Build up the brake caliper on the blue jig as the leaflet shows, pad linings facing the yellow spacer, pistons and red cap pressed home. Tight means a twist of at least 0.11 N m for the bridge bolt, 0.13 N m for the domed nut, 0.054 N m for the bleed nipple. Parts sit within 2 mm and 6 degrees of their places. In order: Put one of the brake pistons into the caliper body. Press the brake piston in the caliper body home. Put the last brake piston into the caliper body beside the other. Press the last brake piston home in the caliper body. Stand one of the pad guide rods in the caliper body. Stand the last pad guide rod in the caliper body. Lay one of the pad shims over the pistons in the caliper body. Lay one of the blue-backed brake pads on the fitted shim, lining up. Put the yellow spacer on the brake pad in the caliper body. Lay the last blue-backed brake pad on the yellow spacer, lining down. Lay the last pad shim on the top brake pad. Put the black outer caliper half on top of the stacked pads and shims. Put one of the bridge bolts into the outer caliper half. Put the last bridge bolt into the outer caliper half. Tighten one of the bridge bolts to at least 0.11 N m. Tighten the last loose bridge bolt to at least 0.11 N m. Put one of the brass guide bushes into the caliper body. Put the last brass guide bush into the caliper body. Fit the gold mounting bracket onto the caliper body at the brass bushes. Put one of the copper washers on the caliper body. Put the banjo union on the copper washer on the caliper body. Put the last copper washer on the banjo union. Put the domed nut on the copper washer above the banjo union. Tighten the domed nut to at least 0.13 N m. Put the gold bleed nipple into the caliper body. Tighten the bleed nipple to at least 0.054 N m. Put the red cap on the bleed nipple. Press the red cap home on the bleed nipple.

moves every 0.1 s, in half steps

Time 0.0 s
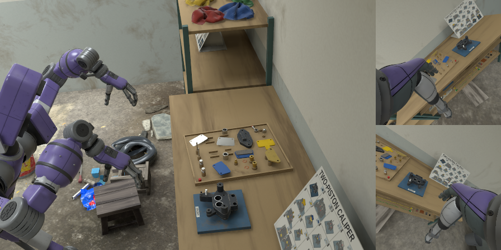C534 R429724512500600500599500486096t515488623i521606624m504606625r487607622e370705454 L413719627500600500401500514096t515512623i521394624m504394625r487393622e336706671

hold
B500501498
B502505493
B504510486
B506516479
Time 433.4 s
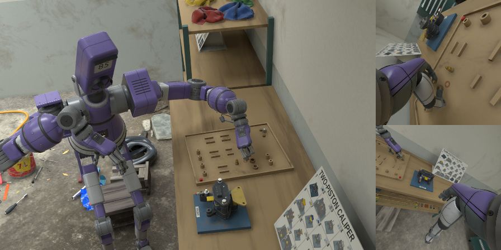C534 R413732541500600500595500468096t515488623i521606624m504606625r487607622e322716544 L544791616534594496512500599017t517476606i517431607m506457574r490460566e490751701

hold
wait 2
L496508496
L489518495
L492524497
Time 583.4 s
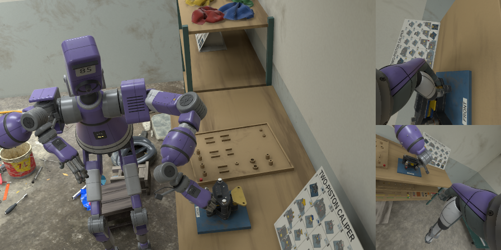C534 R381732536501600500583500444096t515488623i521606624m504606625r487607622e295716562 L497781531539586532432504573001t516466624i516443624m506456572r490460563e489711598

L497500510500612502500t500487496i501508497m500500497r500500497e575514624
L499500510500612502500t500487496i501510496m500500497e566526631
L501500510498606500500t500486496i502512496m500500497r500500497e551534623
L501500506498568500500t500485495m500500497r500499497
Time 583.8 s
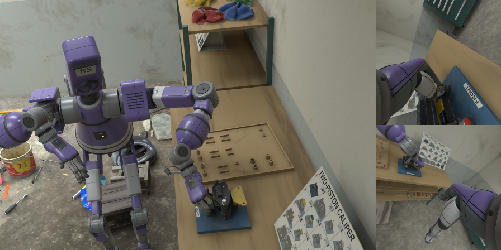C534 R381732536501600500583499444096t515488623i521606624m504606625r487607622e295716562 L496781531550586495503504600000t516465624i516443624m506456569r490460560e502715623

L500498502498528500500m500500497
L502500498t500487495i502514495m500500497r500499498
Lt500488496i502512495m500500497r500499498
Lt500490497i502509497
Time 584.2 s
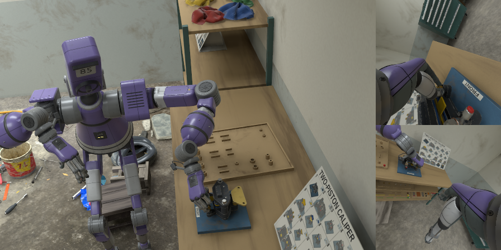C534 R381732536501600500583500444096t515488623i521606624m504606625r487607622e295716562 L496781531549586489515504599000t516465624i516443625m506456566r490459557e503717627

Lt500496499i500503499m500500501r500500501
L502500498500494500500t500499500i500499500
L502500496502456500500t500501500i499498500
L503502492502412500500t500501500i500498500
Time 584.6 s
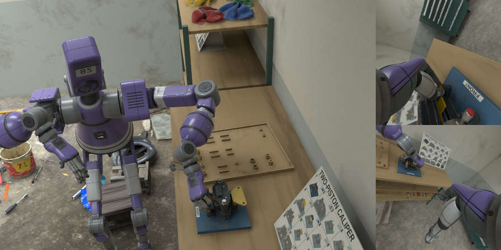C534 R382732536500600500583500444096t515488623i521606624m504606625r487607622e295716562 L497780532550587495504504600002t516466624i516441625m506456566r490459558e502715624

L501502488500386500500t500502500i500498500
L503500488500378498500t500502500i500498500e428486365
L503500490500386498500t501501499
L503500494500398498500
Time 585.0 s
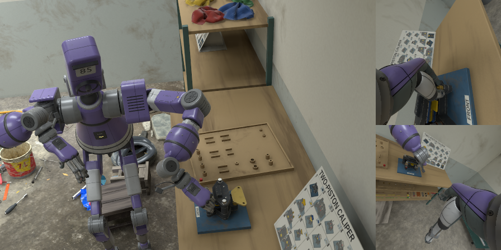C534 R381732536500600500583500444096t515488623i521606624m504606625r487607622e295716562 L497781531538587532430504571007t515469624i516439625m506456567r490459558e489712598

L500500496500438498500
L498500500500474500500
Lm500500502r500501503
Lt499501501i499499500m500499503r500501505
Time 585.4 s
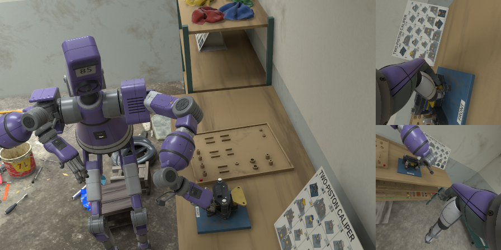C534 R381732536500600500583500444096t515488623i521606624m504606625r487607622e295716562 L497781531528587541413504549006t516469623i516439625m506456567r490459559e483713591

Lt499500501i500501500m500500508r500501507
L502500498502502498500t499497501i500504501
L502500500502504498500t499495500i500504500
Lt500495500i500504500m500500501
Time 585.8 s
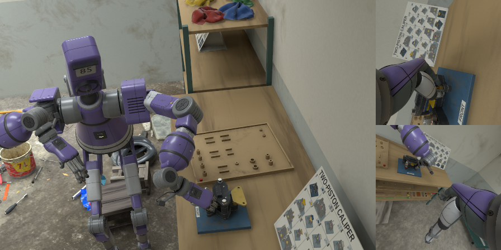C534 R381732536501600500583500444096t515488623i521606624m504606625r487607622e295716562 L497780531529586542414505551004t515467625i516441626m506456574r490460566e483713591

L500500500500506500500t501496499i501504499
L498500502500542500500t501492497i501508497m500500497r500500498
L497500506500584500500t501488496i502511496r500500497
L495500511500608502500t501487496m500500497
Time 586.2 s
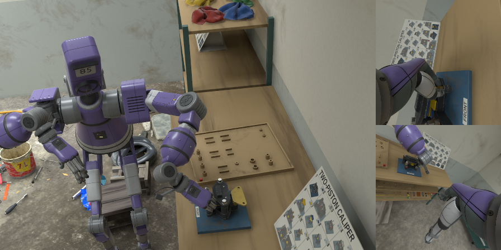C534 R381732536501600500583500444096t515488623i521606624m504606625r487607622e295716562 L497780531540586532432505573002t515466624i516444625m506456572r490460564e489711598

L495500511500612502500t501486495i502511496m500500497r500500497e575516622
L497500510500612502500t500485495i502512495m500500497r500500497
L499500510500604500500t500485495i502513495m500500497
L501500506498568500500m500500497r500500497
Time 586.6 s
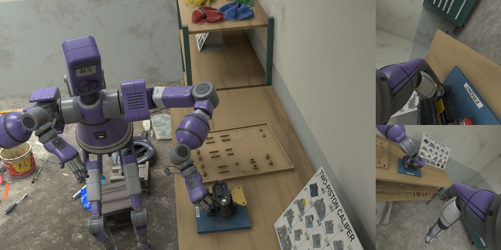C534 R381732536501600500583500444096t515488623i521606624m504606625r487607622e295716562 L497781531551586496503503600000t516465624i516443625m506456569r490460561e502715623

L500500502498528500500i502514495m500500497
Lm500500497r500499497
Lt500491497i502509497m500500497
Lt500495498i501505498
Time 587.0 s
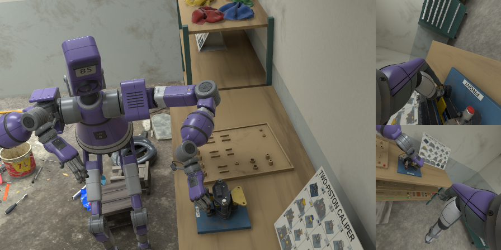C534 R381732536501600500583500444096t515488623i521606624m504606625r487607622e295716562 L496781531550586489515504599001t516465624i516443625m506456566r490459557e503716627

L502500500500502500500t500498499i500502499m500500501r500501501
L502500500500494500500t500500499i499500500
L502500496502454500500t500501500i500499500
L501500492502410500500t500502500i500498500
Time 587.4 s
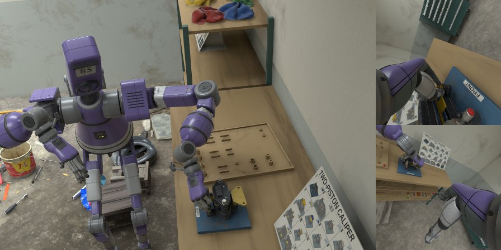C534 R382732536500600500583500444096t515488623i521606624m504606625r487607622e295716562 L497780531550586495503504600003t516466624i516441626m506456566r490460558e502715623

L501500488500388500500t500503500i500498499
L503500488498380498500e428488367
L503500492500386498500t500502500
L503500494500398498500
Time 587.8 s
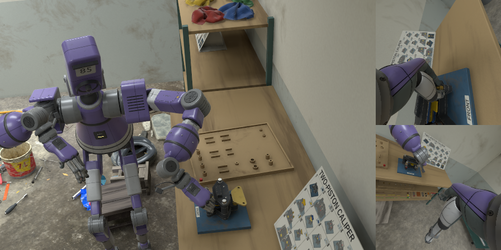C534 R381732536500600500583500444096t515488623i521606624m504606625r487607622e295716562 L497781531538586532430504572007t516470624i516440625m507455567r490460558e489712598

L500500496500436498500t500500501i499499500m500500501r500500501
Li499498501m500501503r500500504
Lm500502504r500500505
Li500498501m500501504r500500505
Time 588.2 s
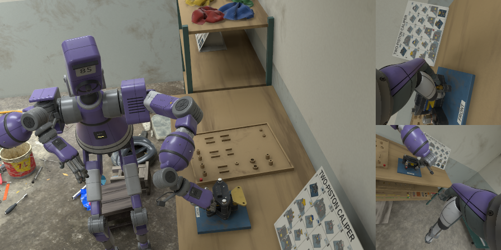C534 R381732536500600500583500444096t515488623i521606624m504606625r487607622e295716562 L497781531528586542413505549008t515470625i515437625m507457569r490460562e483713591

Lt499496500i500502500m500500505r500500504
L500500500500502500500t500494500i501506500
L500500500500504500500t500494500
L502500500500502500500t501495499i501505499
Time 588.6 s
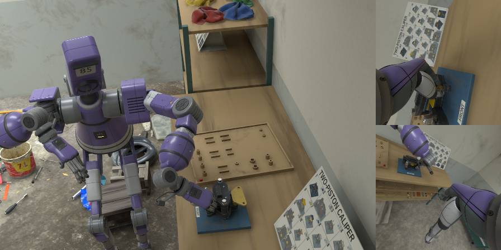C534 R381732536501600500583500444096t515488623i521606624m504606625r487607622e295716562 L497780531529586541414505551003t515466625i516441626m507457574r490460565e483713591

L502500502500506500500t501490497i501508497m500500497r500499498
L500500502500542500500t501489496i501509496r500500497
L497500506500584500500t501487496i502510497m500500497
L495500509500608502500t501485496i502510497m500500497r500500497
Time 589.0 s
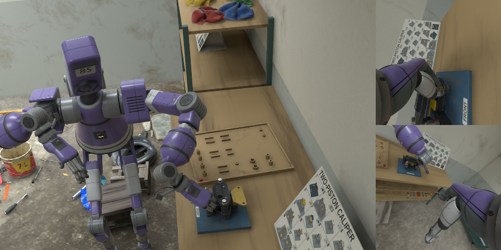C534 R381732536501600500583500444096t515488623i521606624m504606625r487607622e295716562 L497780531540586532432505573001t515466625i516444625m507457571r490460563e489711598

L495500511500614502500t501484495i502511497m500500497r500500497e575514624
L497502510500610502500t500484495i501512496m500500497e565528629
L499502510500606500500i502514494m500500497r500500497e553538625
L501500506498570500500t500486495i502512495m500500497
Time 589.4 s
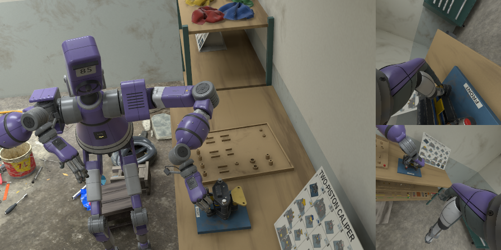C534 R381732536501600500583499444096t515488623i521606624m504606625r487607622e295716562 L496780531550586496502503600000t516464625i516443625m507456568r490460560e502715623

Lt500489496i502510496m500500497r500499497
Li501510497m500500497
Lt500490497i501509497
Lt500493498i501506498r500499499
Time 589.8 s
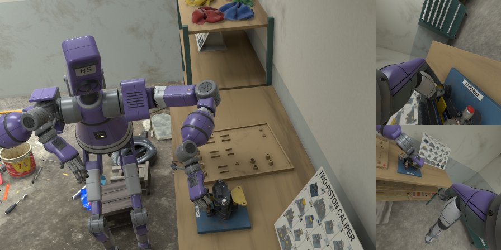C534 R381732536501600500583500444096t515488623i521606624m504606625r487607622e295716562 L496780531549586489515504599000t515465624i516443625m507456564r490459557e503717627

L502500500500502500500t500497499i501502499m500500501r500500501
L502500500500496500500t500501500i500499500
L502502496502454500500t500501500i500499500r500501501
L501502490502410500500t500502500i500498500
